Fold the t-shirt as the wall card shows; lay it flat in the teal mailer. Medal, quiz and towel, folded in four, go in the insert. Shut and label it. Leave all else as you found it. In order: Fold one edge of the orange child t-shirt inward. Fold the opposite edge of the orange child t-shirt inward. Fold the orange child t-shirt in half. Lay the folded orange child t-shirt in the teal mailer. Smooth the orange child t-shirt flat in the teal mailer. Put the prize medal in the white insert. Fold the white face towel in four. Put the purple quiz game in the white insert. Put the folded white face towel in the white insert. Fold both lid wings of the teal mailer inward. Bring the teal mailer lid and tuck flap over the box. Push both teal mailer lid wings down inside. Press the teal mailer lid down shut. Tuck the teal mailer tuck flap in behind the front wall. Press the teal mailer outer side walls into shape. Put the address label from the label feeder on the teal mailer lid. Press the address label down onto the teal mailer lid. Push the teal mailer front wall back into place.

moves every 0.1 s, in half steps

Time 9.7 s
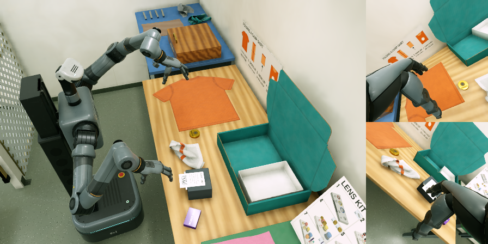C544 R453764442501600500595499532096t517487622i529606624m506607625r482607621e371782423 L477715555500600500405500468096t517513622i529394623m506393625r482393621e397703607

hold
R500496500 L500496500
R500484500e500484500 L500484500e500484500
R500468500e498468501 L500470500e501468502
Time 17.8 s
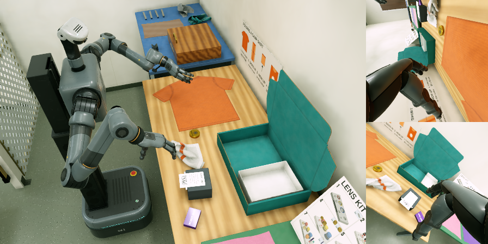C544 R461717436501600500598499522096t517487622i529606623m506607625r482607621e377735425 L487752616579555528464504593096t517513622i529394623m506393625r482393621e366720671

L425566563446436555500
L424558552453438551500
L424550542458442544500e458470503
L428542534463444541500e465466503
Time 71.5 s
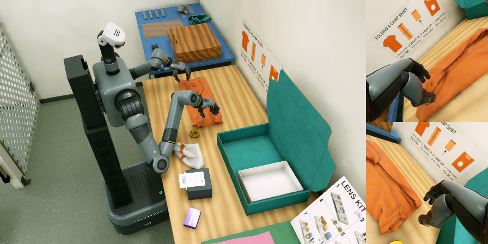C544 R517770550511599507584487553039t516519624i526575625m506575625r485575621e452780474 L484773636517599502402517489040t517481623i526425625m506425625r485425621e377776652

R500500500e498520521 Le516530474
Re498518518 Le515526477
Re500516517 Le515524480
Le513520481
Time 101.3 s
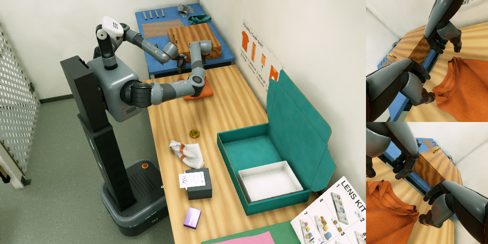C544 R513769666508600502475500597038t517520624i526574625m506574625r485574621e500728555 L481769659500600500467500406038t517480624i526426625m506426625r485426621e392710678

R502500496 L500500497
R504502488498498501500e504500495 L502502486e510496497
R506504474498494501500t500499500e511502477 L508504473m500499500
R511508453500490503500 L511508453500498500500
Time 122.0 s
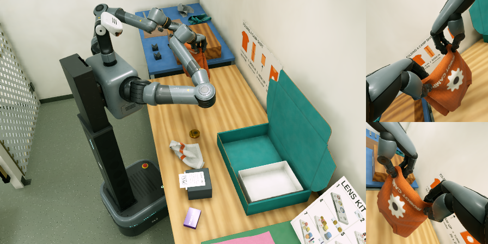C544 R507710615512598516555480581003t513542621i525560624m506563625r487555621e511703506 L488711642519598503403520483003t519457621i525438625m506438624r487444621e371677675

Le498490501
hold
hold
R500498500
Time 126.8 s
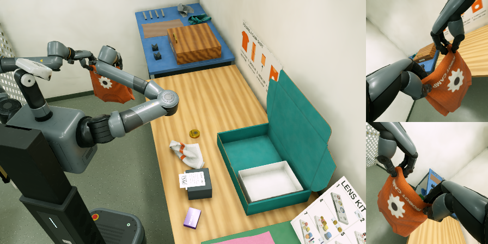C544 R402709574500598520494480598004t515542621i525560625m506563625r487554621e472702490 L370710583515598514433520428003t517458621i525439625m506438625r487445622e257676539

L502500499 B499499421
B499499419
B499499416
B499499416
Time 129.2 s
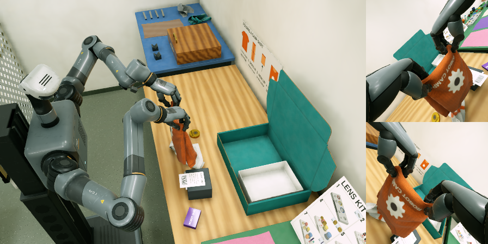C544 R482709465518598510582480553003t512542621i525559624m506563625r487555621e444702363 L475710497520598495405521523003t518458621i525439625m506439625r487445621e381676574

R504500499 L504502499 B530498504
B544498512
B552499514
B555500513
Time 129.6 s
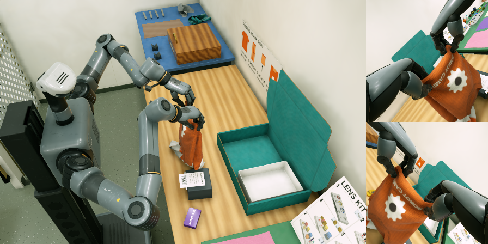C544 R496709465518598510583479551003t512542621i525559624m506563625r487555621e459702365 L490710497520598494405521525003t518458621i525439625m506439625r487445621e400676577

B553500513
B545500511
B533501510
B519501510
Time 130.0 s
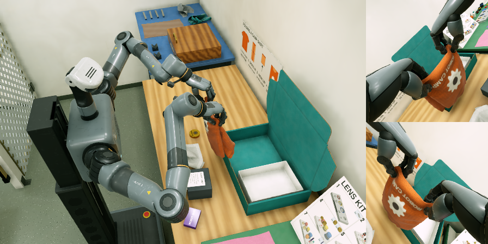C544 R520710472517598510583480552003t512542621i525559624m506563625r487555621e479702370 L513711504519598494405520524003t518458621i525439625m506439625r487445621e419676581

hold
hold
hold
hold
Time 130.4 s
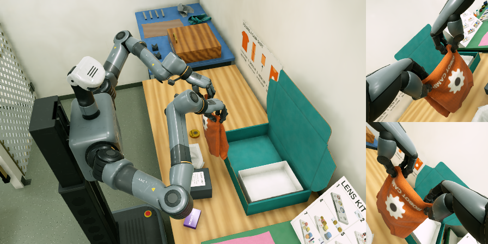C544 R519709475518598510582480554003t513542621i525559624m506563625r487555621e482702372 L512710507520598495405521522003t518458621i525439625m506439625r487445621e418676582

hold
hold
hold
hold
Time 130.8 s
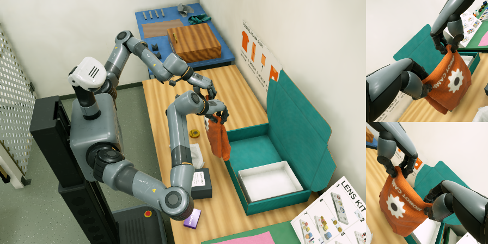C544 R521709474517598510582480553003t513542621i525559624m506563625r487555621e482702371 L513710506520598495405520523003t518458621i525439625m506439625r487445621e418676582

hold
hold
B500500500
hold
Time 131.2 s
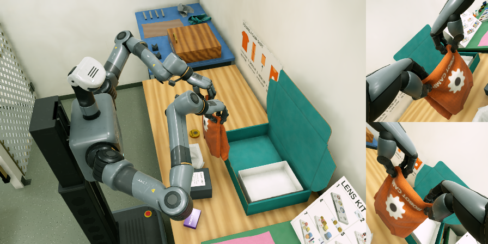C544 R520709474518598510582480553003t512542621i525559624m506563625r487555621e482702371 L513710506520598495405520523003t518458621i525439625m506439625r487445621e419676582

hold
hold
hold
hold
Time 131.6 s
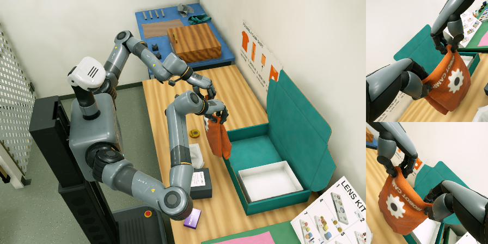C544 R520709474518598510582480553003t512542621i525559624m506563625r487555621e482702371 L513710506520598495405520523003t518458621i525439625m506439625r487445621e419676582

hold
hold
hold
hold
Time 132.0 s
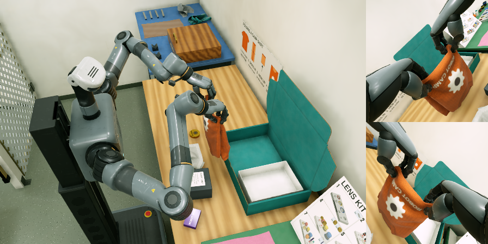C544 R520709474518598510582480553003t512542621i525559624m506563625r487555621e482702371 L513710506520598495405520523003t518458621i525439625m506439625r487445621e419676582

hold
hold
hold
hold
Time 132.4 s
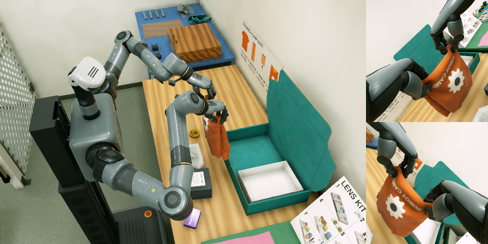C544 R520709474518598510582480553003t512542621i525559624m506563625r487555621e482702371 L513710506520598495405520523003t518458621i525439625m506439625r487445621e419676582

hold
hold
hold
hold
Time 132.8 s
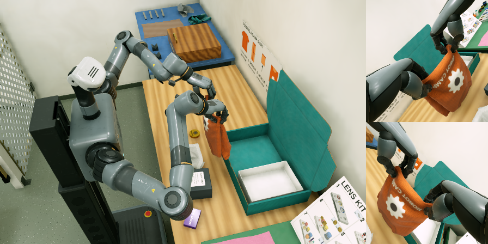C544 R520709474518598510582480553003t512542621i525559624m506563625r487555621e482702371 L513710506520598495405520523003t518458621i525439625m506439625r487445621e419676582

hold
hold
hold
hold
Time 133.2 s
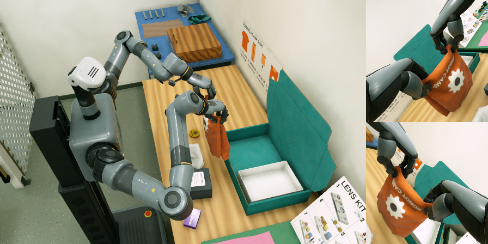C544 R520709474518598510582480553003t512542621i525559624m506563625r487555621e482702371 L513710506520598495405520523003t518458621i525439625m506439625r487445621e419676582

hold
hold
hold
hold
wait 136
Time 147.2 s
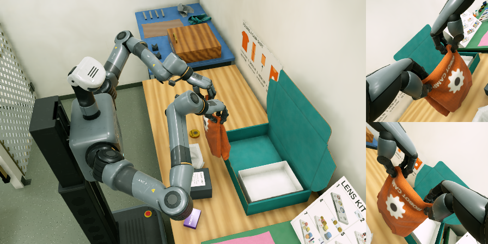C544 R520709474518598510582480553003t512542621i525559624m506563625r487555621e482702371 L513710506520598495405520523003t518458621i525439625m506439625r487445621e419676582

R503506493 L504506495500498500500
R507514485 L506512488500494500500
R513524476503502500500 L512522482502488499500
R516532471 L515530480502486499500
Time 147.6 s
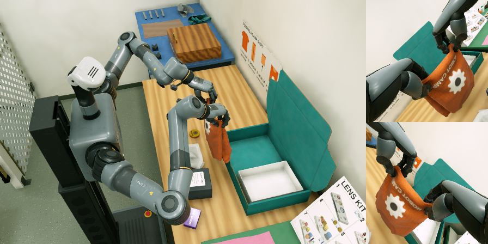C544 R522713470517598511583479552003t513542621i525559624m506563625r487555621e480704368 L515714503520598496404521517003t518458621i525439625m506439625r487445621e422676581

R515542477500504500500 L514540482500486500500
R514550485500506500500 L511550492500486500500
R511556495500506500500 L510556500500488500500
R509558499500506500500 L509558506500490500500
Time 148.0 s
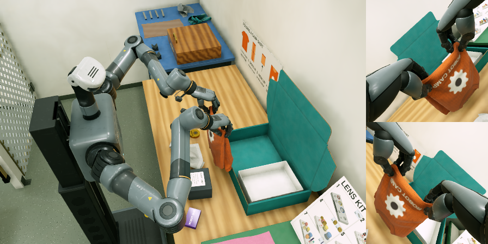C544 R525724467518598510585479549003t512542621i525559624m506563625r487555621e477708365 L518725501520598498402520507003t518458621i525439625m506439625r487445621e429681579

R507554500500506500500 L508552504
R506548498500506500500 L505546504500496500500e509516499
R504536499500506500500 L502534503
R502522499 L501522504
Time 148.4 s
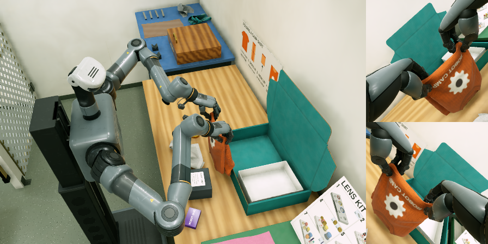C544 R527734468518598510587479546003t513542621i525559624m506563625r487555621e476714365 L519734502520598499402520505003t518458621i525439625m506439625r487445621e432685579

R502510499 L500512503
hold
hold
R499498498 L500498503
hold
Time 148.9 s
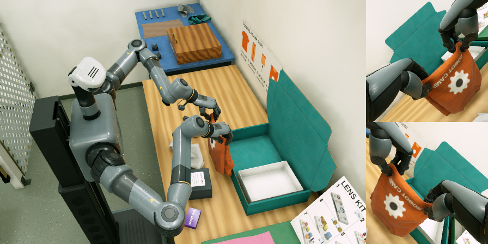C544 R527734468518598510587479545003t513542621i525559624m506563625r487555621e476714365 L519735502520598499402521505003t518458621i525439625m506439625r487445621e432686579

hold
B507500500
B522500500
B537500500
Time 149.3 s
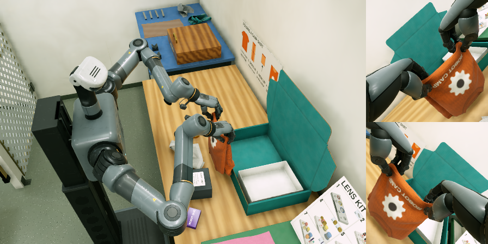C544 R531733469519598510586478545003t513542621i525559624m506563625r487555621e480714366 L523734503521598499402521505003t518458621i525439625m506439625r487445621e436686580

B545500500
B545500500
B538500500
B523500500
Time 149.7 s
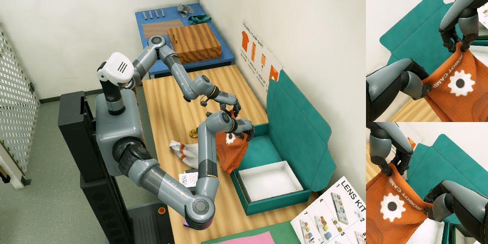C544 R551735473517598510587480545003t513542621i525559624m506563625r487555621e498714370 L544736508520598499402520505003t518458621i525439625m506439625r487445621e454686584

hold
hold
hold
hold
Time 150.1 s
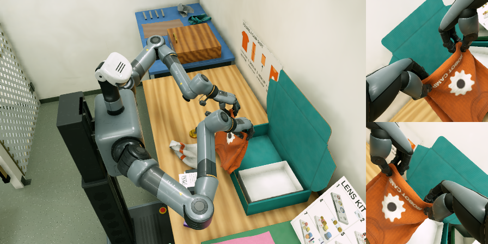C544 R549734473518598510587479545003t513542621i525559624m506563625r487555621e500714370 L542735507521598499402521505003t518458621i525439625m506439625r487445621e456686584

hold
hold
hold
hold
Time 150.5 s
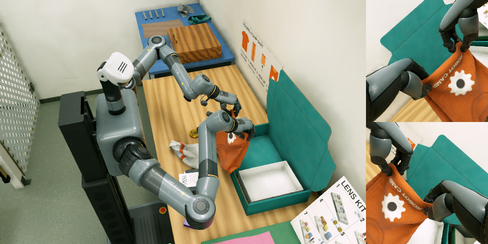C544 R550734473518598510587479545003t513542621i525559624m506563625r487555621e500714370 L543735507520598499402520505003t518458621i525439625m506439625r487445621e456686584

R497498500 L497498500
hold
hold
hold
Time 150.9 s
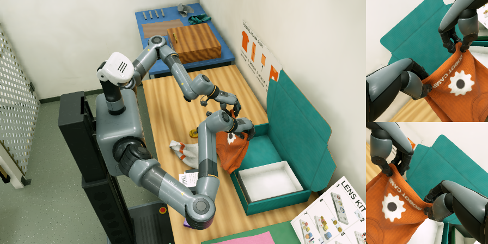C544 R551735473518598510587479545003t513542621i525559624m506563625r487555621e500715370 L543735507520598499402520505003t518458621i525439625m506439625r487445621e456686584

hold
hold
hold
hold
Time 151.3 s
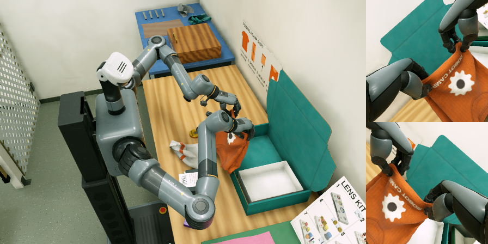C544 R550735473518598510587479545003t513542621i525559624m506563625r487555621e500715370 L543735507520598499402521505003t518458621i525439625m506439625r487445621e456686584

R504506499 L504506502
R508512501 L508512504
R515522504 L515522504
R521534505 L521532505
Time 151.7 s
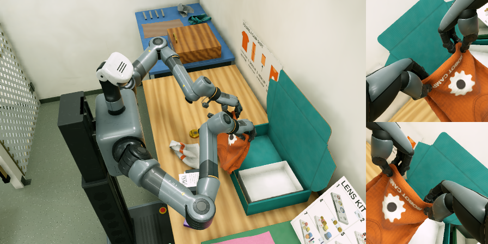C544 R553738474518598510587479545003t513542621i525559624m506563625r487555621e500716371 L545739508520598499402520505003t518458621i525439625m506439625r487445621e457688584

R525542504 L523542505
R526546506 L527546508
R529546506499500498500 L529548506
R529546506 L529546506500500497500
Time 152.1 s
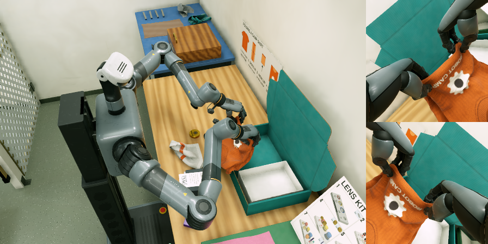C544 R559748475518598509587479545003t513542621i525559624m506563625r487555621e500721373 L551749509520598499402520505003t518458621i525439625m506439625r487445621e461693583

R528548505 L527546508e514524492
R528548505502500499500 L527548508e514522492
R528546505502500496500 L529546506500500497500e514528492
R528546505 L529546506499500496500e513530494
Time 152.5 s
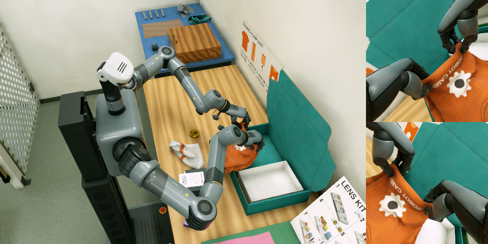C544 R565759477520598510586478545003t513542621i525559624m506563625r487555621e500726376 L557760510522598499403522505003t518458621i525439625m506439625r487445621e465699581

R525542504502502496500 L526542509
R522534504e500512510 L522534507499500496500
R514526502500500497500 L513524505
R508514501 L510514503
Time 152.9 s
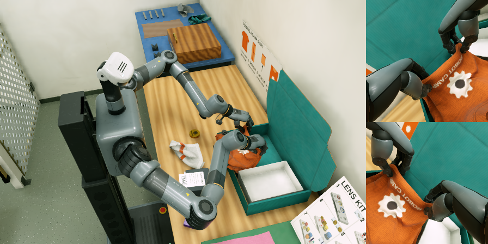C544 R569766478521597511586476545003t513542621i525559624m506563625r487555621e500730378 L562767511524597499403524504003t518458621i525439625m506439625r487445621e467704579

R504508499 L505506504
hold
hold
R500498500
hold
L500500500
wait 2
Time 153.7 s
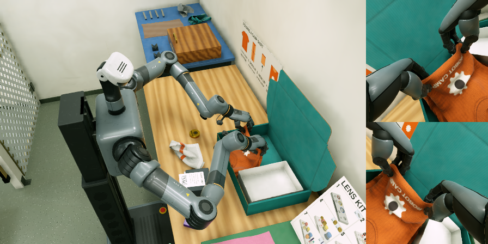C544 R569766478522597511586476545003t513542621i525559624m506563625r487555621e500730378 L562767511524597499403524505003t518458621i525439625m506439625r487445621e467705579

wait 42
R503504500 L504504502
R508510501502500499500 L510508503499500498500
R517516503 L515516504
R523522505500500497500 L523522505500500497500
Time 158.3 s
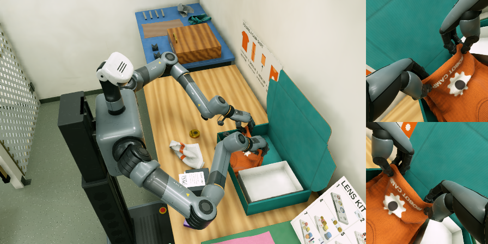C544 R571768478522597512586475545003t513542621i525559624m506563625r487555621e501731379 L564769512525597499403525504003t518458621i525439625m506439625r487445621e468707578

R529526506502500496500 L529526506499500496500
R533528506502500496500 L532528507499500496500
R535528507504500495500 L533530508499498496500
R535528507503500493500 L533530508498500494500
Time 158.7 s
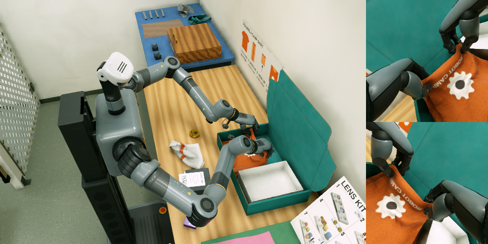C544 R579774480525596513585472544003t513542621i525559624m506563625r487555621e501735383 L571775513528596499404528504003t518458621i525439625m506439625r487445621e470712575

R533528506 L535528507500500493500
R535526507502500496500 L536526509501500494500e513522481
R535526507504500495500 L536526509499500496500e513520481
R535526507503500493500 L536526509498500494500e509526481
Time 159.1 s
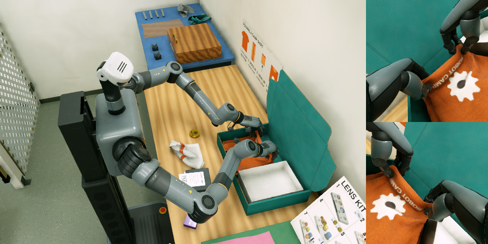C544 R586780482528595515584469544003t513542621i525559624m506563625r487555621e502738388 L579781515531595499405531504003t518457621i525439625m506439625r487445621e473717571

R536526506503500493500 L536526509500500493500e508530480
R536524506504500495500 L536524509500500493500e511526477
R532522507504500495500 L530522508500500493500
R526518506504500495500 L527518508
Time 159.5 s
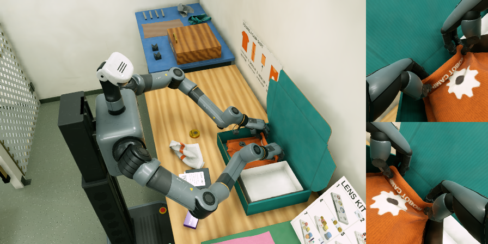C544 R594786483531594517583465543003t513542621i525559624m506563625r487555621e503741394 L587787517536593498407536504003t518457621i525439625m506438625r487445621e475723567

R520512503502502496500 L521512505499500496500
R513508501500502497500 L512506504
hold
R502500499t507521491i499485494m500489496 L501500502t502478490
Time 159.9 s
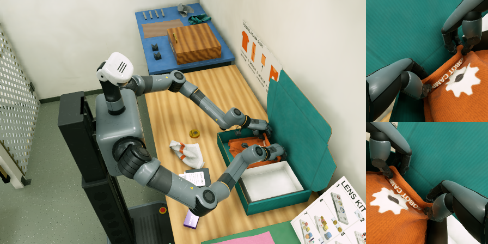C544 R597788484533593517582463542003t513542621i525559624m506563625r487555621e503743397 L590789517537593498407537504003t518457621i525439625m506438625r487445621e476726564

Rt506514495i499489496m500492497
Rt505508498i499492498m500493498
Rt505509497 Lm500511495
Ri499491497m500493497
Rt505511496i499490497m500493497
Rt505512496
Ri499490496
Rt505513495i499489496m500493497r500499500
Rt505514495
Rm500492497 L500500500
R500504500t505515495i499489496 L500504500
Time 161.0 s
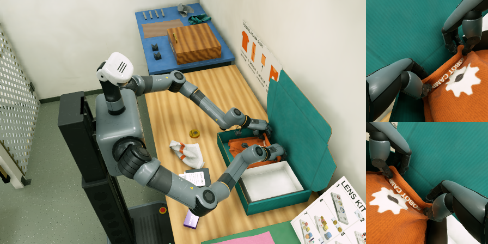C544 R597788484533593517582463542004t514541622i525559625m506562625r487554621e503743397 L590789517537593498407537504003t518457621i525438625m506438625r487445621e476726564

R497510500 L499508498
R497514500t505516494i499488496 L499510498
R497514500t505517493m500491496 L499510498
R497510500500498500500t506518493i499486495 L499508498
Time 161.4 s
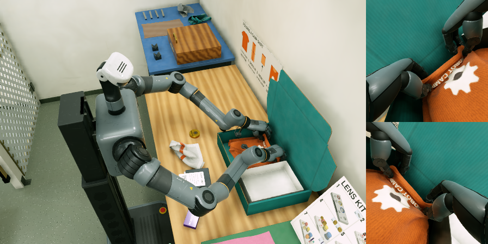C544 R597790484533593517582462542004t513541622i525560625m506562626r487554621e502744398 L590790517538593498407538504002t518457621i525438625m506438625r487445621e475727564

Rt506521491i499484494m500490496
R500502500t507524489i499483493m500489495
Rt507526487i498482492m500488494
Rm500488495
Rt507526488
Rt507523489i499483493m500489495 Lt501484493i499515494m500509496
Rt505512496i499489497m500491497r500502500 Lt501489496i499512496m500508497
Rt504496500i500499499m500497498r499507500 Lt500491497i499512496m500507497
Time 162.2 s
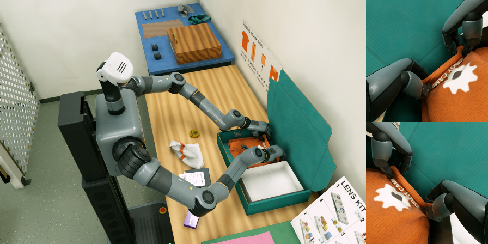C544 R597790484533593517582462543003t514541622i525560625m506562626r487554621e502744398 L590791517538593498407538504003t518457621i525438625m506438625r487445621e475728563

Rt503490502i500502500m500499499r499508500 Lt499498500i499507498m500504498r500497500
Rt503490501i500502499 Lt499507502i500502499m500501499r499494500
Rt502492501m500500499 Lt499509502i500500499m500500499r499494500
Rt502493501 Lt499509501
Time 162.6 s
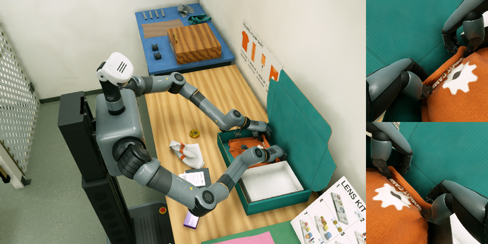C544 R597790484533593517582462543012t517533623i525562624m506562624r486562621e502744397 L590791517537593498407538504010t517465623i525438624m506438625r486439621e475728563

Rt501494502 Lt499507501
Rt500490501i500504500m500503500r500503500 Lt499510500i500497500m500497500r500496500
Rt500490501i500503500 Lt499510500
Rt500490501
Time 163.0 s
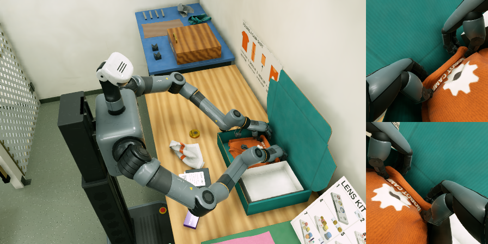C544 R597790484533593517582462543019t518530623i525565624m506564624r486565621e502744397 L590791517538593498407538504020t517471623i525435624m506436625r486435621e475728564

Rt499491501 Lt499507501m500499500
R500502500t499490501i500501500m500502500r500502500 L500500500t500507501i500499500m500498500r500498500
R501496502500502500500 L500496500
R504482502t499489501i500502500m500503500r500503500e509484496 L503480500t500508501i500498500m500497500r500498500
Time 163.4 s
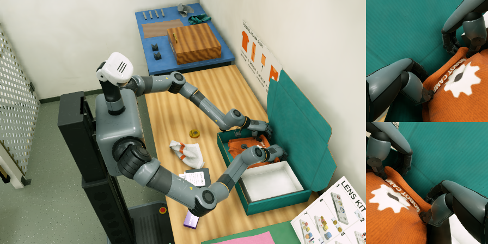C544 R597789484533593517582463543023t518526623i525566624m506565624r486566621e502744398 L590790517537593498407538504024t517475623i525434624m506434625r486434621e476727564

R506460501m500504500e515472490 L506460501500498500500m500498500
R504438499498500501500t499492501i500503500m500506501r500504500 L503440500501498502500t499506500i500497500m500497500r500497499
R496428498t499501500m500506501r500502500 L494430499502500503500t500498500
R488424494497500507500t500504500i500503501m500506501r500503500 L484426499500500507500t500497500i500497500m500497500r500496500e499432523
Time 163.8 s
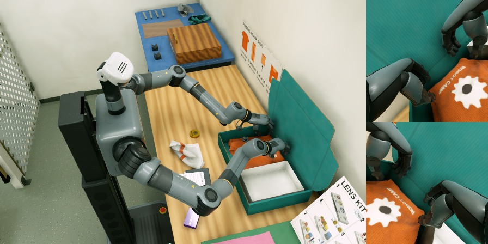C544 R597776484532593516583464543036t516518624i526569624m506571625r485570621e505737394 L589777517536593499407536504033t517480624i526431624m506431625r485431621e476719567

R477426489495500511500t500505499i500502500m500503500 L474426501501500512500e497424524
R470432485494500512500t500502500i500503500r500503500 L465430503500500514500t500501500i500496500m500497500r500497500e489426525
R464438481492500513500 L460438502500500514500t500501500e486430522
R463442479493500515500t500497500i500504500m500502500r500503500 L456442504500500514500t500503500i500496500m500496500r500497500
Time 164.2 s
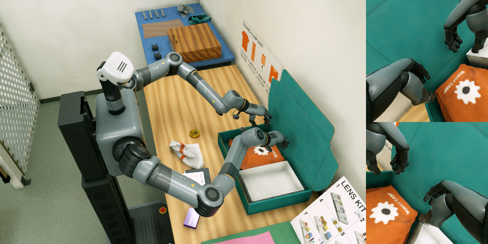C544 R590761480524596512586473544036t517521624i526572625m506573625r485573621e507727388 L581762518527596499404527503036t517479624i526427624m506427625r485427621e474703572

R457448474493500515500 L451448507502500516500
R458454471494500512500t500497500i500503500m500503500r500503500 L448456510502500516500t500503500i500497500m500497500r500497500
R459462470494500512500i500502500 L450462509500502514500
R465472475495500511500t500498500i500502500r500502500 L459472507500502510500t500502500m500498500r500498500
